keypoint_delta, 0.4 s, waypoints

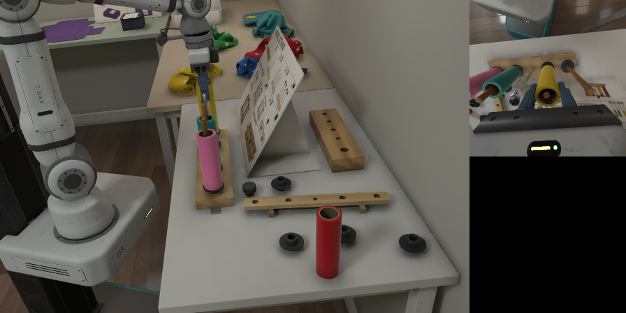R -116 426 1015, 0 100 0, -5 0 100, 43. Camera 623, -5 53 85, 100 9 0

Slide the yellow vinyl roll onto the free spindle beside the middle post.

R500513500499501504500501495
